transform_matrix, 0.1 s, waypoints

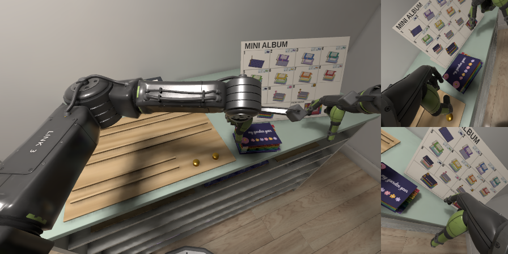R 521 -366 897, 0 0 -100, 98 19 0, 96, tips 15 -11 123, 24 104 125, 7 106 126, -10 40 66, -21 39 59. L 458 -111 897, -2 -4 -100, -97 24 1, 21, tips 16 -22 107, 17 -73 108, 6 -43 74, -10 -41 65, -22 -40 58. Base. Head 6 46. Camera 103 5 1275, 69 7 -72, 10 -100 0
right matrix: -0.189 0.982 0.002 0.521 0.982 0.189 -0.003 -0.366 -0.004 0.002 -1.000 0.897; gripper: 0.096; thumb: 0.015 -0.011 0.123; index: 0.024 0.104 0.125; middle: 0.007 0.106 0.126; ring: -0.010 0.040 0.066; little: -0.021 0.039 0.059
left matrix: -0.236 -0.972 -0.016 0.458 -0.971 0.237 -0.038 -0.111 0.041 0.007 -0.999 0.897; gripper: 0.021; thumb: 0.016 -0.022 0.107; index: 0.017 -0.073 0.108; middle: 0.006 -0.043 0.074; ring: -0.010 -0.041 0.065; little: -0.022 -0.040 0.058
base: 0.000 0.000 0.000
head: 0.100 0.799

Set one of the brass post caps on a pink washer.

right matrix: -0.189 0.982 0.002 0.520 0.982 0.189 -0.004 -0.366 -0.004 0.002 -1.000 0.897; thumb: 0.014 -0.012 0.123; index: 0.024 0.105 0.125; middle: 0.007 0.105 0.126; little: -0.022 0.039 0.060
left matrix: -0.237 -0.971 -0.016 0.457 -0.971 0.237 -0.038 -0.111 0.040 0.007 -0.999 0.897; gripper: 0.026; thumb: 0.017 -0.016 0.115; index: 0.017 -0.081 0.118; middle: 0.006 -0.046 0.088; ring: -0.010 -0.040 0.066; little: -0.022 -0.039 0.059
head: 0.103 0.796
